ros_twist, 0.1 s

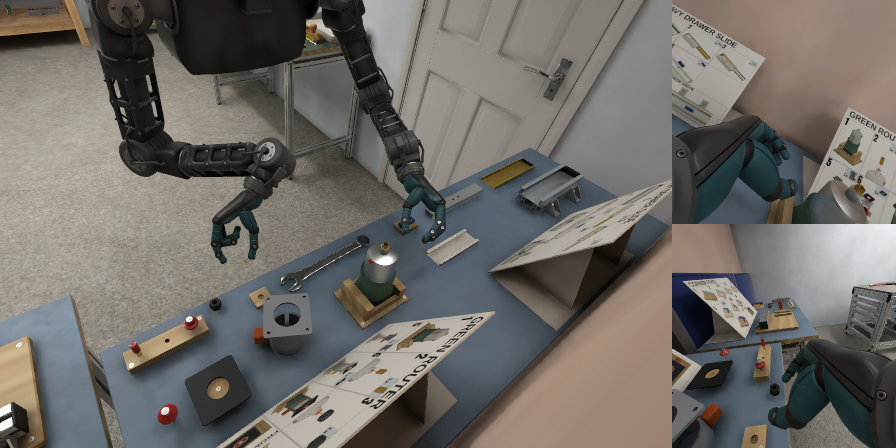R 408 -226 102, 59 -22 -78, -35 -94 1, 27, tips 15 18 124, 15 75 125, 6 44 74, -10 40 66. L 590 114 153, 45 -76 -47, -86 -50 -1, 30, tips 15 -24 125, 21 -69 125, 4 -69 125, -12 -70 122. Camera 890 -379 695, -54 46 -71, 58 81 9

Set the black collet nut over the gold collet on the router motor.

right_twist: {linear: {x: -0.081, y: -0.125, z: -0.090}, angular: {x: -0.14, y: -0.26, z: -0.64}}
right_gripper: {position: 0.027}
right_thumb: {thumb_x: 0.000, thumb_y: 0.000, thumb_z: 0.000}
right_index: {index_x: 0.000, index_y: 0.000, index_z: 0.000}
right_middle: {middle_x: 0.000, middle_y: 0.000, middle_z: 0.000}
right_ring: {ring_x: 0.000, ring_y: 0.000, ring_z: 0.000}
left_twist: {linear: {x: 0.000, y: 0.000, z: 0.000}, angular: {x: 0.00, y: 0.00, z: 0.00}}
left_gripper: {position: 0.030}
left_thumb: {thumb_x: 0.000, thumb_y: 0.000, thumb_z: 0.000}
left_index: {index_x: 0.000, index_y: 0.000, index_z: 0.000}
left_middle: {middle_x: 0.000, middle_y: 0.000, middle_z: 0.000}
left_ring: {ring_x: 0.000, ring_y: 0.000, ring_z: 0.000}
